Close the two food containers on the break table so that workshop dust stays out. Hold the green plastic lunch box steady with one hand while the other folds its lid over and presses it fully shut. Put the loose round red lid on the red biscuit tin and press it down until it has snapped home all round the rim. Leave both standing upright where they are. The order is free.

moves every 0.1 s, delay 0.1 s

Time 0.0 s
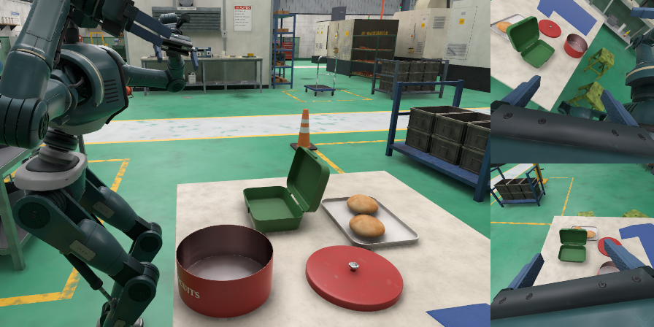C520 R458499452584547527537484409110e407530389 L448518538525559423414476454110e424542630

hold
R505507500 L504507497500499499500
R512518499 L511518492501498499500
R520529497 L517529487501497498500
R525536497 L521536484501495497497
R526539497 L523540482501495497500
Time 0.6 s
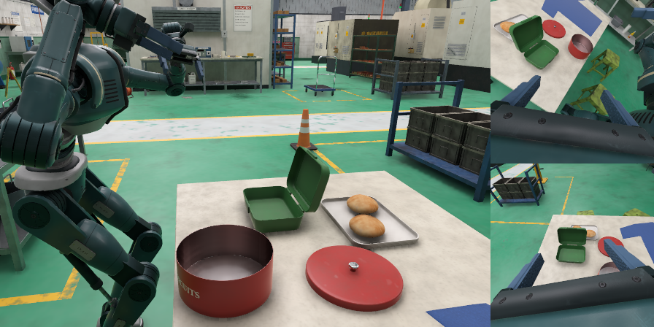C520 R464508451584547527537485409110e411539391 L454528533530559425416479450107e424546629

R527540497 L524541482502495497500
R529540498500500501500 L525541482502494497500
R530540499500500502500 L524541482501494497497
R532538502500501503500 L524541482501494497500
R534535505499502505497 L525541482502494497500
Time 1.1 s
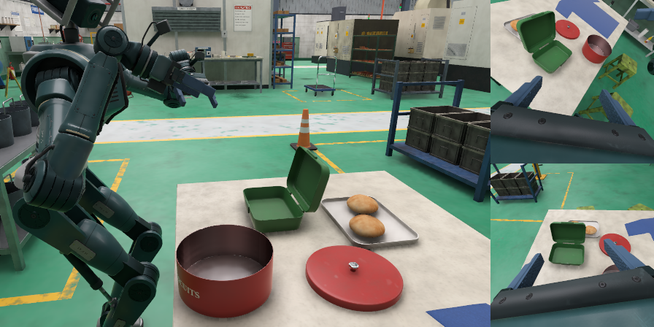C520 R481531450583549526538485408110e411564400 L468551523540559430420485441104e425558623

R537532508499503508500 L525541482502495497500
R539528511499503510496 L524541482501495497497
R537523513499504510500 L523539484501494497500
R534517512499504511500e537485510 L521535486501495497500
R532513513499504511497e545501525 L520532486501496497500
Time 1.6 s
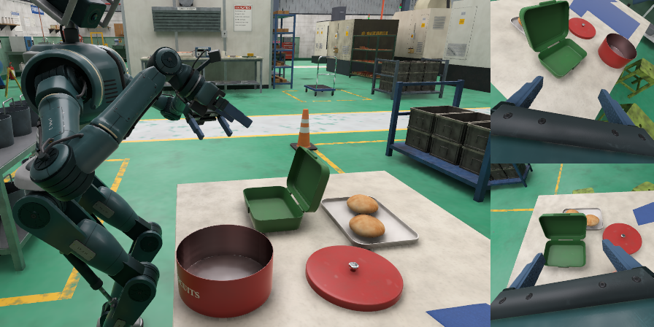C520 R501547456575563520534489407104e417557399 L481573513550559437426492433101e425569613

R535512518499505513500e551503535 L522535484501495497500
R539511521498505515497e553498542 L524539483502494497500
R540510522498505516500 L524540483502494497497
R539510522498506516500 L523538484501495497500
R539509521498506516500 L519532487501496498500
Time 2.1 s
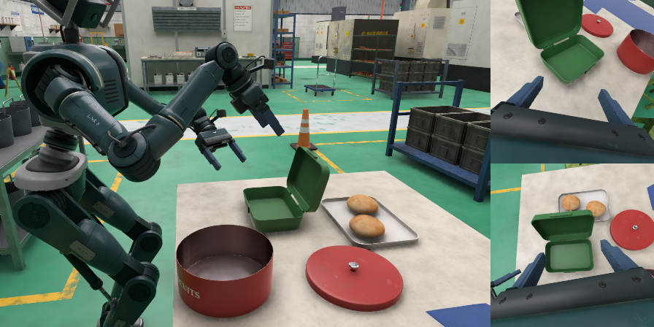C520 R522554467556582513528496404098e444556418 L493594504559558444432498426098e424578601

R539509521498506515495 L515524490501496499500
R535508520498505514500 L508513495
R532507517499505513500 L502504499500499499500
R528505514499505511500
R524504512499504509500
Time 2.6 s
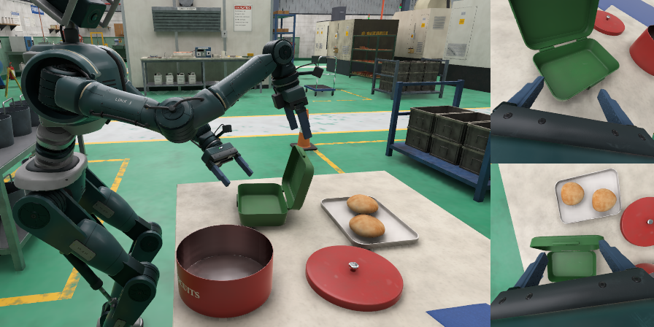C520 R541560478531595506520500402093e462543445 L498603501563557447436500424098e423582593

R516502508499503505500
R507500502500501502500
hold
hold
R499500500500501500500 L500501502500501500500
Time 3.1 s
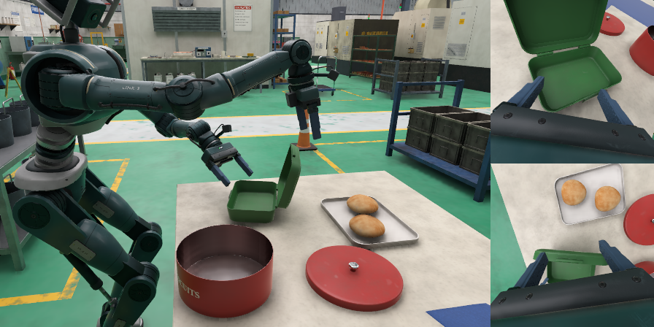C520 R546561481523597504518500402093e466533458 L498603501563557447436500423098e423582593

R495503501500504503500 L498504511499505500500
R491507502500508506497 L496508522499510499500
R487510505500511509500 L496515525498512498500
R483511506499513511500 L498520522498511499497
R483512506499513512500 L502522511499507499500
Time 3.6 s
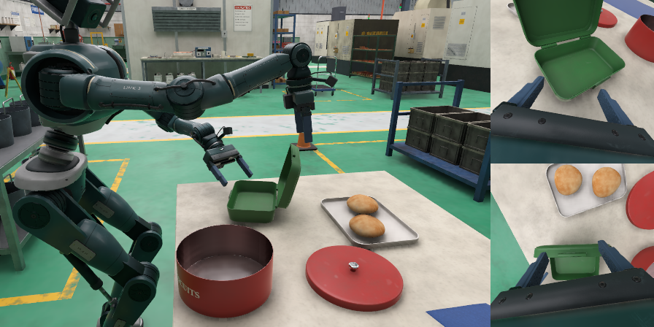C520 R542565483513599502504501400090e466533460 L497608509555555437425500434098e421579603

R484513505500512511496 L506520499500502499497e504498496
R487517503500507507500 L507515491
R491520501500503503500 L507508491
R495514500 L504504495
hold
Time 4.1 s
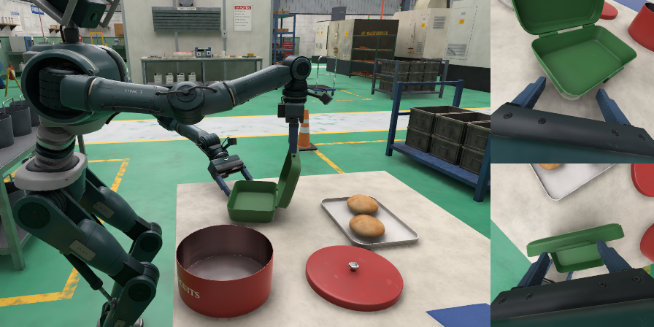C520 R535574485500600500489500401086e466536462 L500616508553554435423500437092e423578603

hold
L500500500500500500488
hold
hold
hold
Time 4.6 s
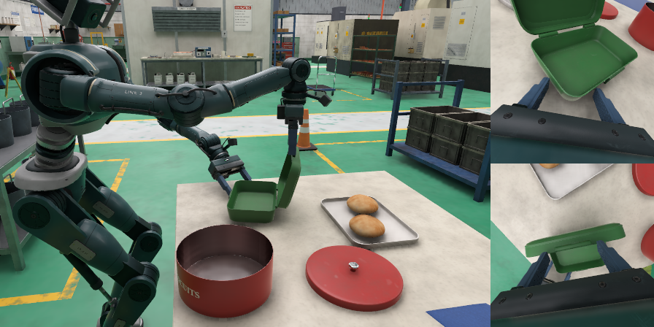C520 R535574485500600500489500401086e466538461 L500616508553554435423500437080e423578602

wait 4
R499504500500500500496
R498507500500500500494
R499507499
R499504500
R494502500
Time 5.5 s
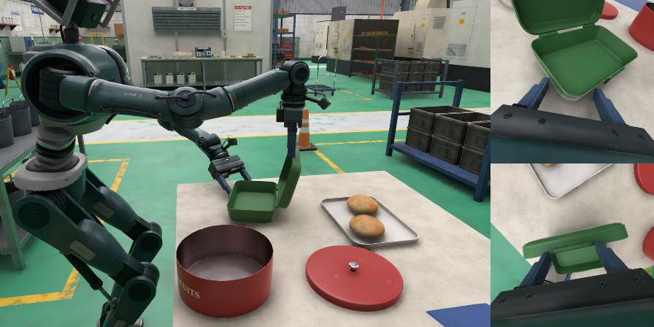C520 R534576485500600500489500401080e466539460 L500616508553554435423500437080e423578602

R488501501e497508484 L500500499
R483501501e497507479
R481501501e496508480
R482503501e496507483 L501500499
R485504501e497505487
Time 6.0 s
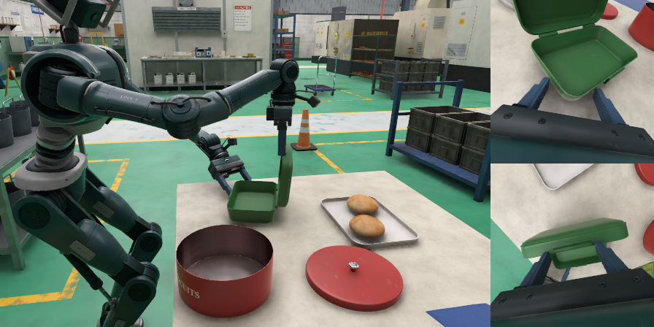C520 R527575486501600501489501401080e464543452 L500616508553554435423500436080e423578602

hold
R497504500
hold
R500504500499500501497
hold
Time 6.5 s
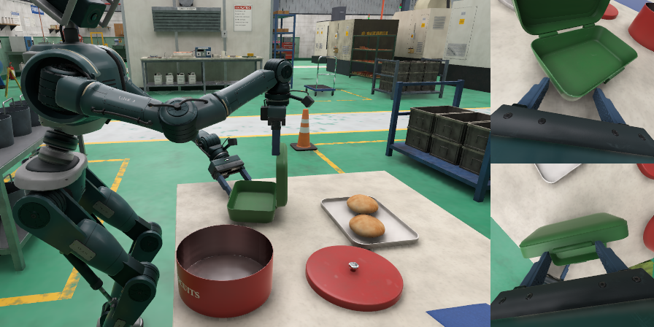C520 R524575486501600501489501401079e463544449 L500616508553554435423500437080e423578602

R500504499
R500504499500500500488
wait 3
R500504500499499501494
hold
hold
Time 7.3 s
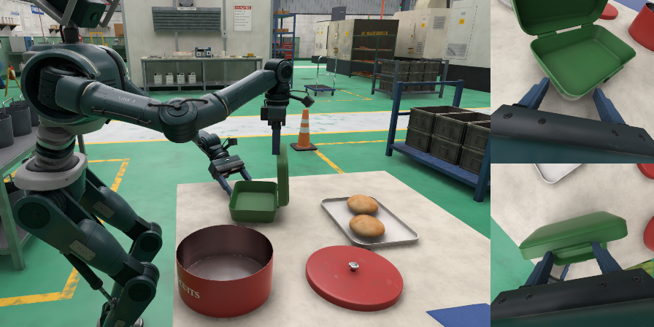C520 R524575486501600501489501401069e463544449 L500616508553554435423500437080e424578602

R492503500499500499500
R484502501499500498500e495503482 L501501499
R478503502499500497500e493500475
R475506502499500496500e491499472 L500500498
R472509502499500496500e490498472
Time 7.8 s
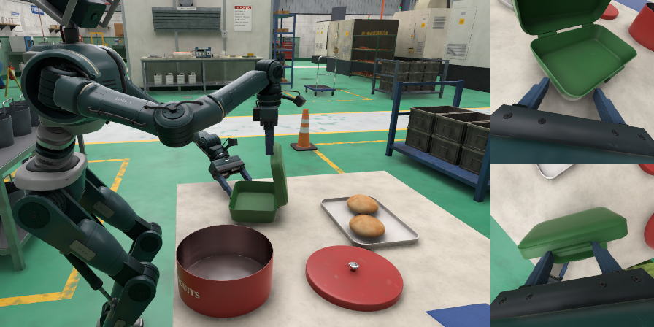C520 R518575486505600500489501401069e461545441 L501616508553554435423500437080e424578602

R472512502499500496500e490497475
R473514503499500496500e490502480 L501499499
R475516503499500496500
R476519502499500496500
R478520502500500496500 L500500499
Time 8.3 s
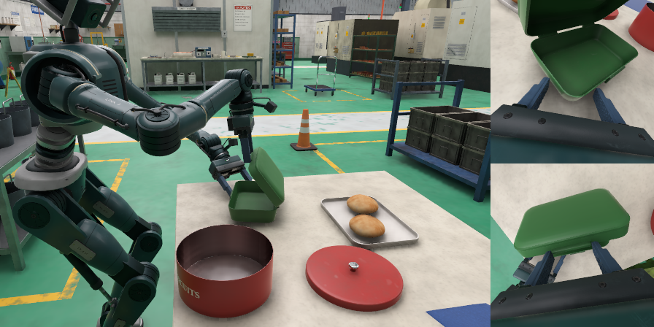C520 R503582488515599499489500401070e455546428 L501616507553554435423500436080e424578601

R480522502500500495500
R482523502499499495500 L501500499
R484525502499499495500
R486526502500500495500
R489526502500500496500
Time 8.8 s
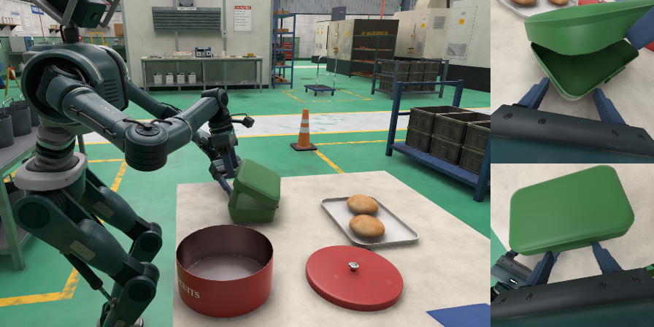C520 R493594489525597497489500401070e449553423 L501616507553555435422500437080e424577601

R491525502500499497500
R494521502500499497500 L502500499
R496518501500499497500
R497515501
R498511501500498499500 L502499499
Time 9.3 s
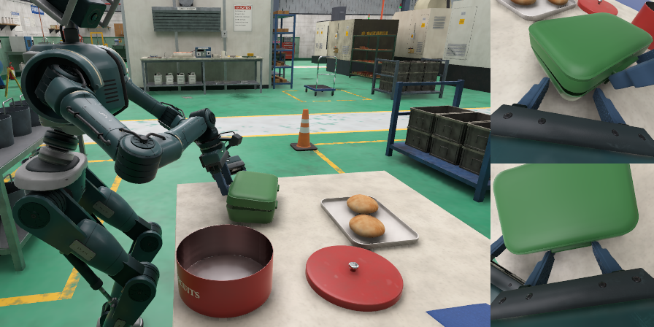C520 R489607489533594496488500401070e445558421 L501616507553555435422500437080e424577601

R498506502
R498503502500499501512
hold
hold
hold
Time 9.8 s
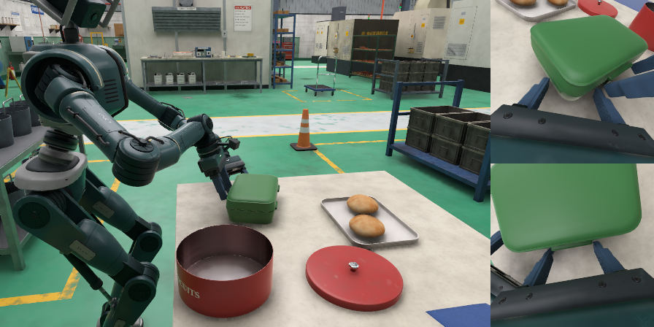C520 R488610489534594496489500401078e444560421 L501616507553555435422501437080e424577601

R500498501
R500491501500499499500
R502482501500499497500
R511476500500499494500
R522477497499500491500
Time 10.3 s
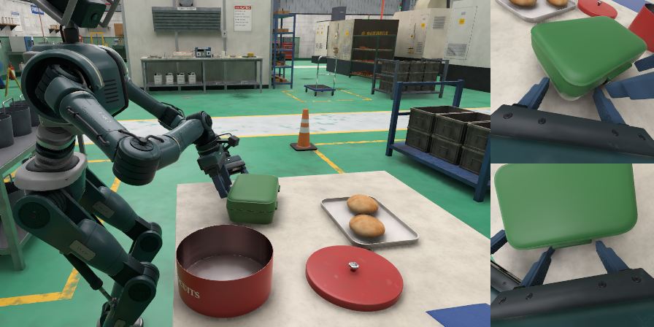C520 R488606489536593496490500401082e445559420 L501616507553554435422500437080e424577601

R527484496499500490500 L501501500
R527491496499500490500
R520499497499500493500
R511506499500500496500
R505510499500500498500
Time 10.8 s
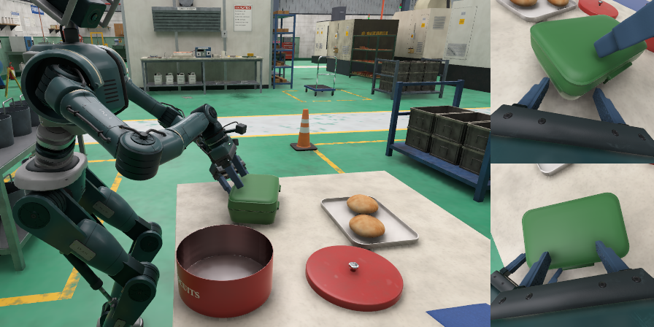C520 R501599488551586495490500401082e446556421 L501616507553554435423500437080e424577601

R501511499 L501500499
R500511499
hold
L501502499
hold
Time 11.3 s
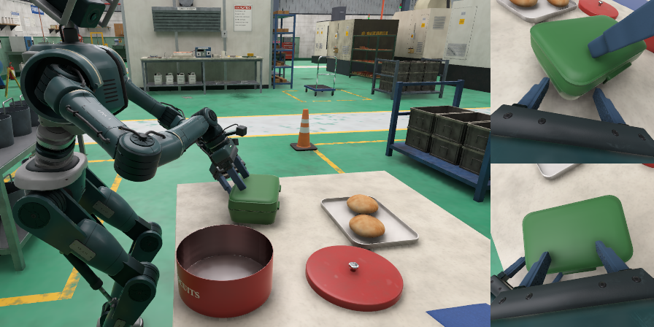C520 R502600488554584495490500401082e446557421 L501616506554554435423501436080e425577600

L501501499
hold
hold
hold
L502501498
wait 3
R500504499 L498500502500501501508
R500495497500500501500 L494499507500501501516
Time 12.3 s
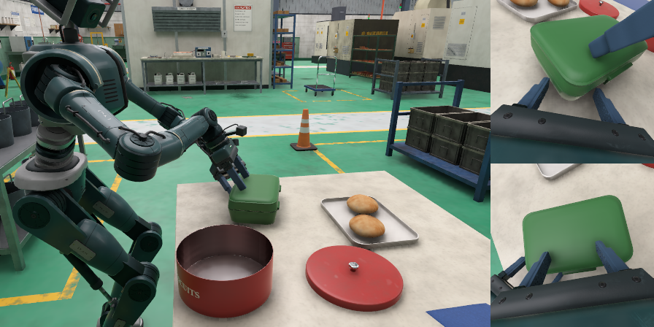C520 R502600488554584495490500401082e446557421 L502616506554554436423501436080e425577600

R498481489499501499500e499487491 L489496514500500500500
R495468479499503498500 L484492518500499500512
R492467469499504497500 L480487522501498501500
R492471462499504496494 L476483524502497503500
R491480456499505495500 L473478523504495504500
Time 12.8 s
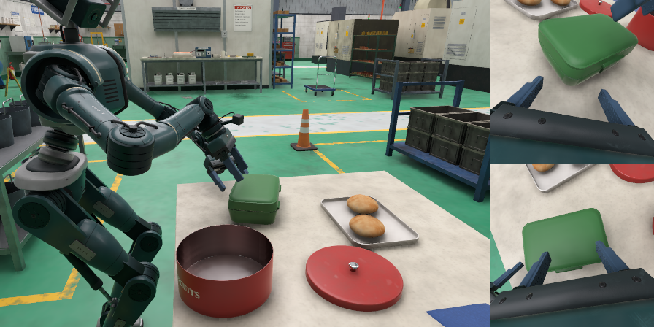C520 R500589479555583492486499401082e443550414 L495612514554555436424500435101e419578609

R489490452498506495496 L472476522505493504500
R488495450498506495500 L474476521505493504500e491493519
R488496450498506494495 L475478520504494505503
R489497450498506494500 L479482517503495504500
R489497449498506494496 L485487512503496503500
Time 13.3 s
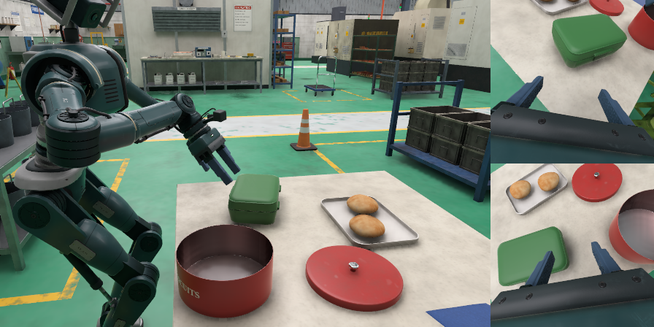C520 R494582452563576483476498403067e423540396 L480599527556564447432500427103e412576621

R488497449499506494500 L492493507
R488497450499506495496
R488496450498506495500
R488497450498506494496e460473497
R489496451498506494500e464476500
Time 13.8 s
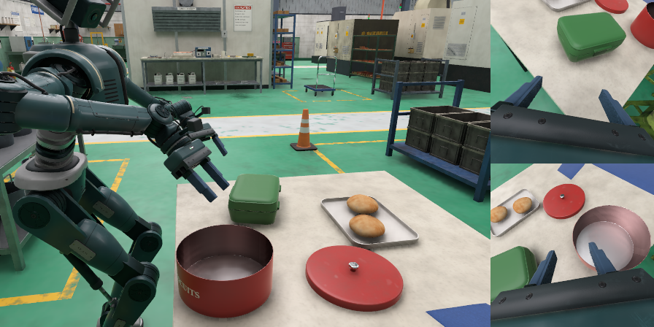C520 R487580424568568473465499406059e399522388 L476596530556567451434500425104e411574623

R489496453499506495497
R490498461499505496500
R493498471499504496500
R497499484
R499500495
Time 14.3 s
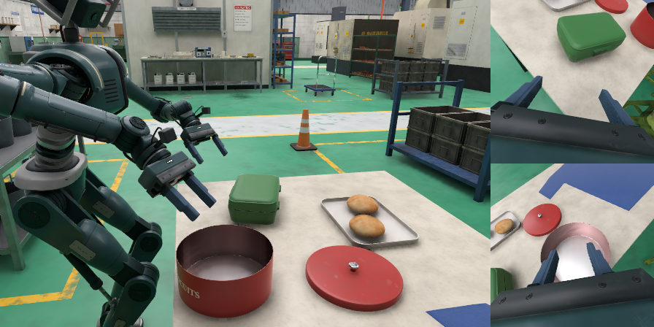C520 R482578401571561465456500410052e383511389 L476596530556567451434500425104e411574623

hold
hold
hold
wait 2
R501500501 L499500500
hold
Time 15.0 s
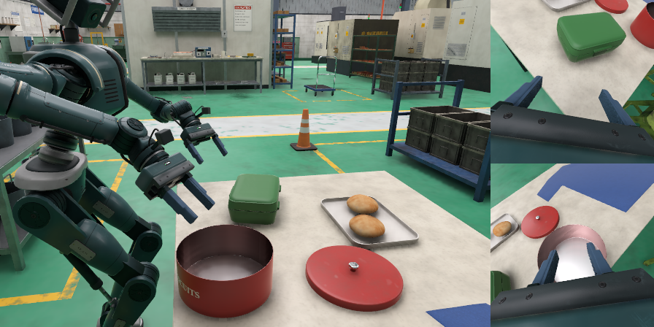C520 R481578400571560465455500410052e382511389 L476596530556567451434500425104e411574623

hold
hold
R513502501
R527503502
R537505503500499500500 L501500500
R543506503
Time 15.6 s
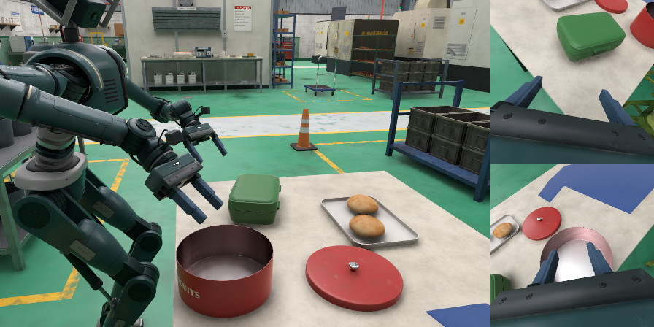C520 R488579400571560465455500410052e388515388 L476596530556567451434500425104e411574623

R546506504499499500500
R547505505500498500500
R548505504
R548505504500499500500
R548505505499499500500
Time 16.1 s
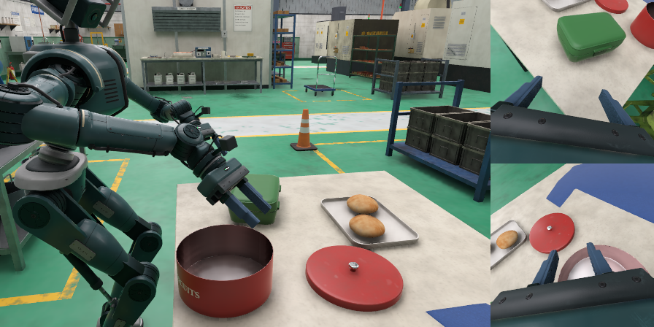C520 R513582402572561467458500409052e408530389 L476596530556567451434500425104e411574623

R548505504499498499500
R547506504
R546509504500499500500
R544516504500499500500
R541523503500499499500e533515528
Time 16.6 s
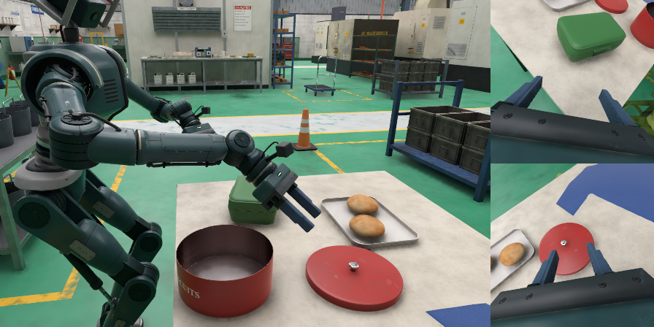C520 R539587404573561468460500408052e429543400 L476596530556567451434500425104e411574623

R535529503
R529531502499499499500
R522528501
R516521501
R509511501
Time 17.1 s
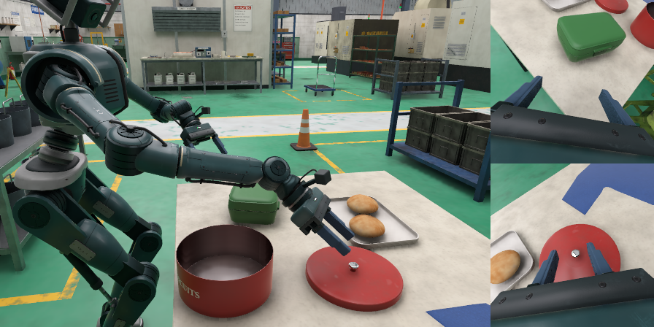C520 R557602406573561469461500408052e444552416 L476596530556567451434500425104e411574623

hold
hold
hold
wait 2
R500500499
R499500498
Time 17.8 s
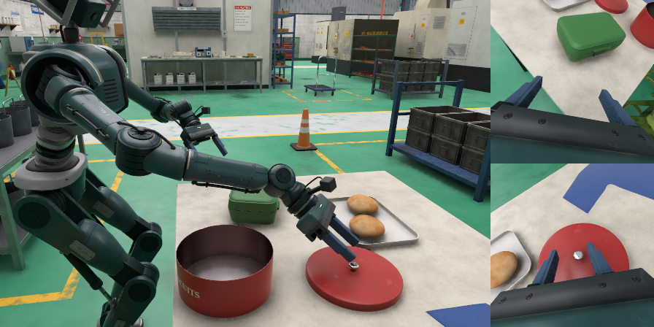C520 R559605406573560469461500408052e446553419 L476596530556567451434500425104e411574623

hold
hold
hold
R504510498500500500488
R507519495500500500480
R507519494
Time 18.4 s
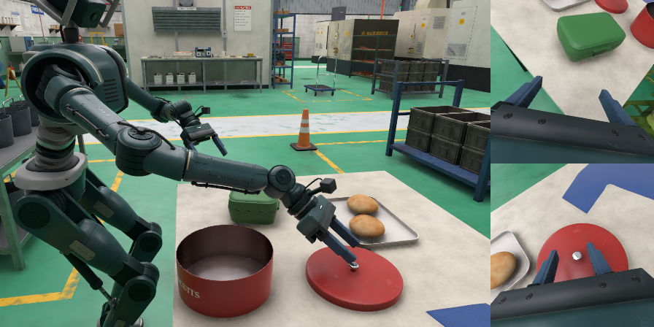C520 R560607405573560469461500408048e447554420 L476596530556567451434500425104e411574623

R505514495
R502508497
hold
hold
R500500500500500500468
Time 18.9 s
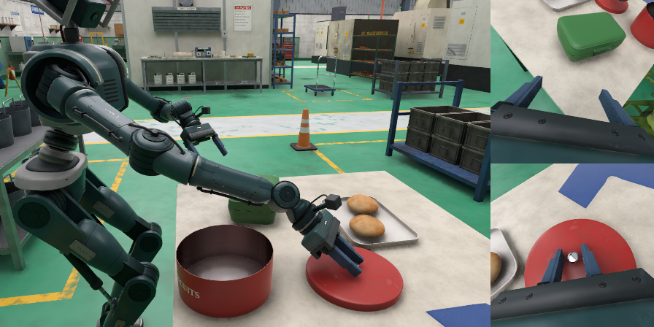C520 R562613403573560469461500408032e451556427 L476596530556567451434500425104e411574623

hold
hold
hold
hold
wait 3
R501500501
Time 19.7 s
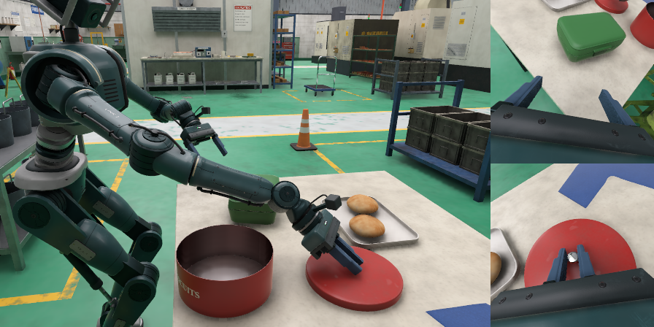C520 R562613403573560469461500408019e451556427 L476596530556567451434500425104e411574623

hold
hold
hold
R497487499
R495473499
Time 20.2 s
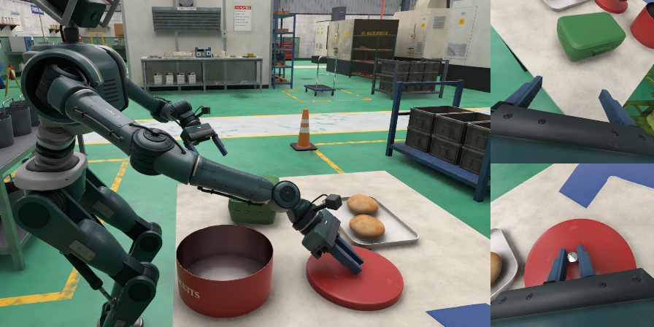C520 R562613403573560469461500408019e451556428 L476596530556567451434500425104e411574623

R493461499
R491456500
R486455499500501500500
R479459498
R468468497
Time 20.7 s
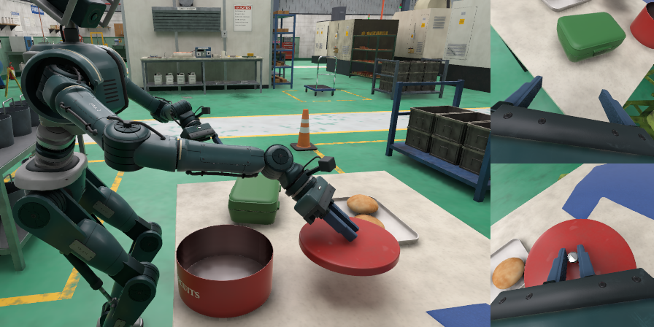C520 R556591403573560468460500408019e443548413 L476596530556567451434500425104e411574623

R458480496500501500500
R453491496
R452498496501502501500
R451501496
R451501495500501500500
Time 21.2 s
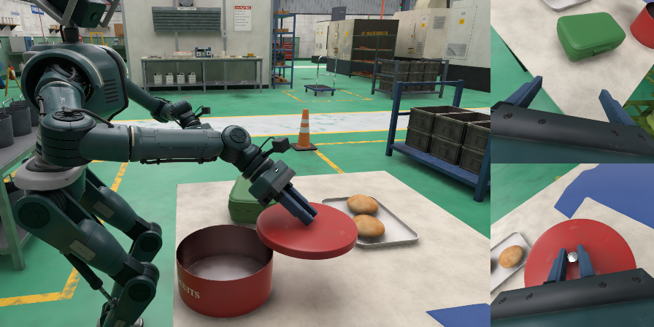C520 R532583401573560467458500409019e424540397 L476596530556567451434500425104e411574623

R450501495500502500500
R451502496
R454502496
R458502496500501500500
R466506497e478486497
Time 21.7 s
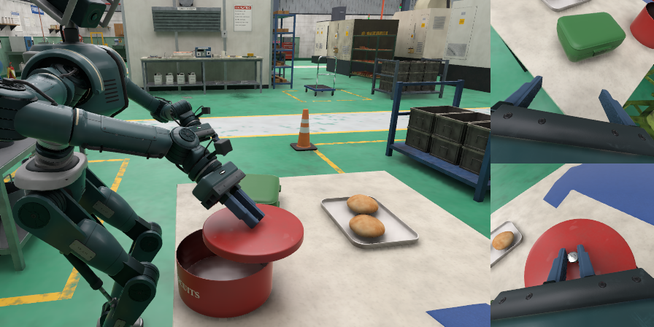C520 R506583399572560465456500410019e404526388 L476596530556567451434500425104e411574623

R474511498500501501500e483492498
R482513498
R486514499
R492508500
R498502500
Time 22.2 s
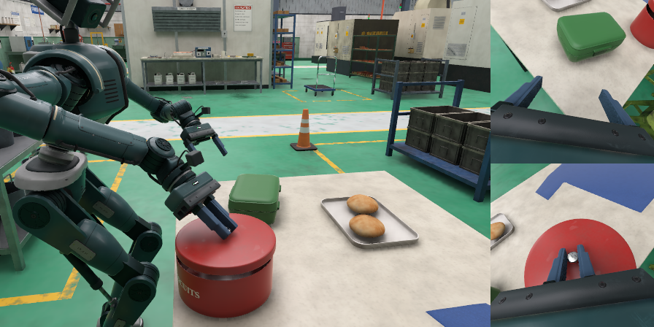C520 R494589398571560464455500410019e396521388 L476596530556567451434500425104e411574623

hold
hold
R500504500
R500507500
R501508500
R500506500
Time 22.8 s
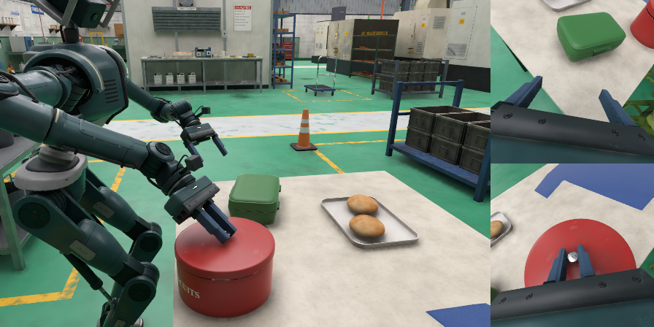C520 R494591398571560464455500411019e397522388 L476596530556567451434500425104e411574623

R499504498e497508499
R499503498500501500500e493514499 Le500501500
R500503499e494516499 Le499500500
R501504501e496515499 Le499500499
R500502498e493516500 Le499501499
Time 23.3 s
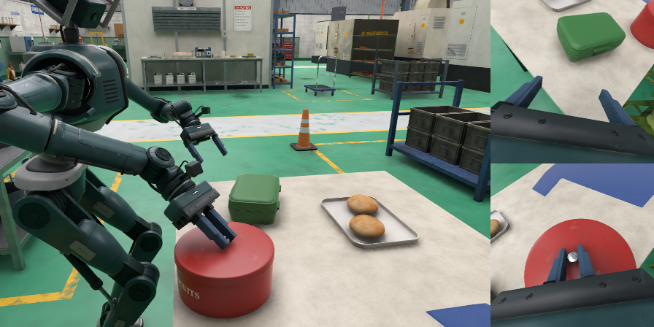C520 R494594398571560463454500411019e395527387 L476596530556567451434500425104e411575623

R499501497e489517501
R500503500e490521501
R502506504500499499500e495521502
R502507504500499500500e496519502
R500509502501499501500e498513502
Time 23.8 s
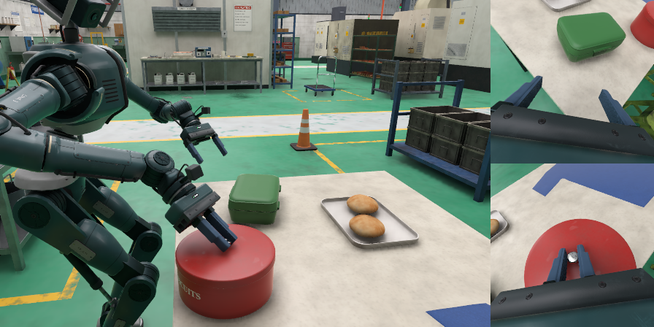C520 R494595398572560464455500411019e391537388 L476596530556567451434500425104e411575623

R499510501e500505501
Re501499500
R499511500502500502500
hold
hold
R499506501
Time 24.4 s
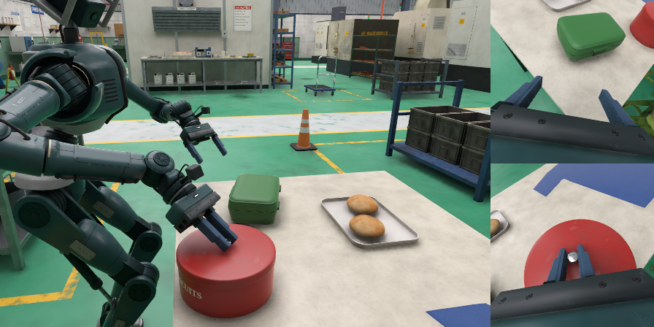C520 R495595398572559464455500411019e390540388 L475596530556567451434500425104e411575623

R499503501501500501521
R499502501501500501500
hold
hold
R499498500500500500521
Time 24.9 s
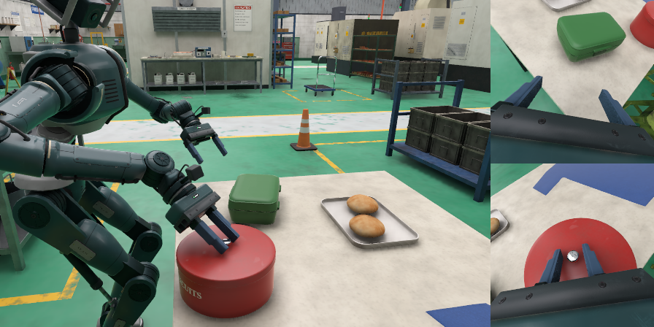C520 R494596398571560464455500411040e390540388 L476596530556567451434500425104e411575623

R496488502e495495499
R493476504501500500533e490493499
R486468507501500502500e483493499
R481463509501500503526e481497501
R478463511502500504500
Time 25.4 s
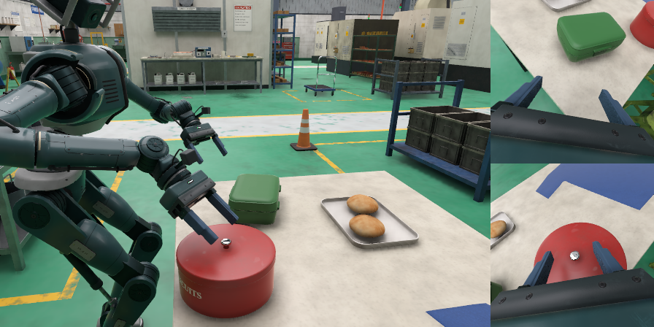C520 R491586400571561465455500411076e385538388 L476596530556567451434500425104e411575623

R477466512502500504515
R479473511501500504500
R484479508501500503500
R492489504
R498497501
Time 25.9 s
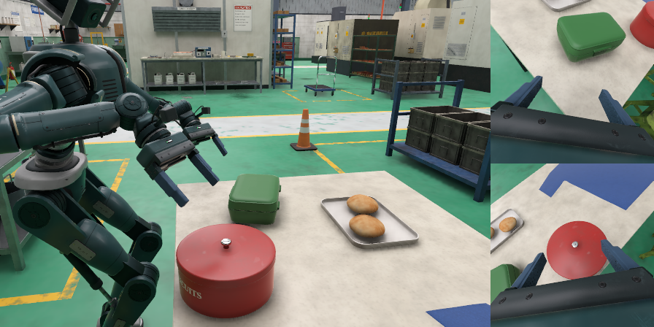C520 R479569406567567466455500410100e377539389 L476596530556567451434500425104e411575623

R500500500
hold
hold
hold
hold
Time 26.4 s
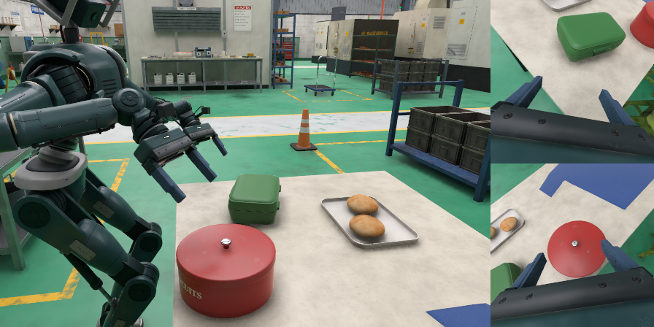C520 R479568406567567467455500411100e377539389 L476596530556567451434500425104e411575623

hold
hold
hold
